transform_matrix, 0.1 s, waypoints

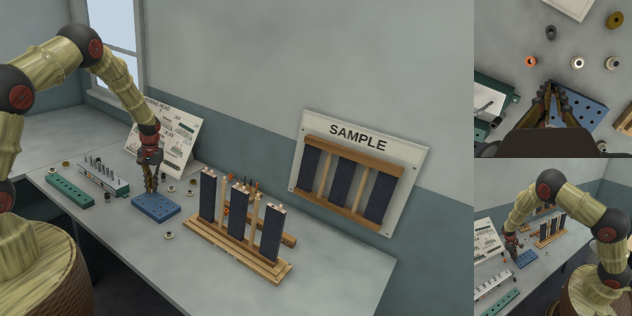R 628 54 49, 0 0 -100, 29 -96 0, 9. Base. Camera -219 -688 812, 80 35 -48, 44 -89 9
matrix: 0.958 0.286 -0.002 0.628 0.286 -0.958 -0.001 0.054 -0.002 0.000 -1.000 0.049; gripper: 0.009
base: 0.000 0.000 0.000

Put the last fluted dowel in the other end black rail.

matrix: 0.959 0.283 -0.003 0.627 0.283 -0.959 -0.001 0.053 -0.003 0.000 -1.000 0.049; gripper: 0.007
